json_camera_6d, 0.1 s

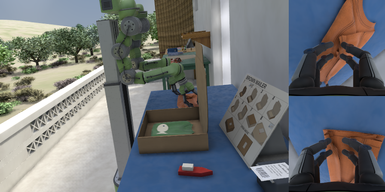R 322 47 1576, 50 84 18, -86 46 23, 26, tips 18 -21 147, 18 21 147, -18 22 147, -18 -21 146. L 280 -26 1843, 51 84 18, 80 -54 27, 18, tips 18 17 146, 18 -16 146, -18 -16 146, -18 17 146. Base. Camera 544, -12 -96 -26
{"right": {"position": [0.322, 0.047, 1.576], "rotation": [-0.113, 0.276, -0.955, -0.856, 0.461, 0.234], "gripper": 0.026, "thumb": [0.018, -0.021, 0.147], "index": [0.018, 0.021, 0.147], "middle": [-0.018, 0.022, 0.147], "ring": [-0.018, -0.021, 0.146]}, "left": {"position": [0.280, -0.026, 1.843], "rotation": [-0.324, -0.008, 0.946, 0.800, -0.537, 0.269], "gripper": 0.018, "thumb": [0.018, 0.017, 0.146], "index": [0.018, -0.016, 0.146], "middle": [-0.018, -0.016, 0.146], "ring": [-0.018, 0.017, 0.146]}, "base": [0.000, 0.000, 0.000]}

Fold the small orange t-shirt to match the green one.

{"right": {"position": [0.314, 0.030, 1.573], "rotation": [-0.113, 0.274, -0.955, -0.895, 0.390, 0.218], "gripper": 0.026, "thumb": [0.018, -0.021, 0.147], "index": [0.018, 0.021, 0.147], "middle": [-0.018, 0.022, 0.146], "ring": [-0.018, -0.021, 0.147]}, "left": {"position": [0.283, -0.045, 1.839], "rotation": [-0.265, -0.086, 0.960, 0.866, -0.459, 0.198], "gripper": 0.026, "thumb": [0.018, 0.021, 0.147], "index": [0.018, -0.021, 0.147], "middle": [-0.018, -0.021, 0.147], "ring": [-0.018, 0.021, 0.147]}, "base": [0.000, 0.000, 0.000]}
